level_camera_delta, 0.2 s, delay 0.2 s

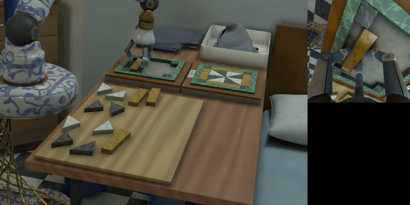R -7 686 1915, -9 100 2, 97 9 -24, 38, tips 0 -30 147, 20 14 146, -21 14 146. Base. Camera 723, 3 40 91, 100 -7 0

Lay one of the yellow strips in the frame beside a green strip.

R501501499500500500508t500495499i505503500m495503500 B500500500
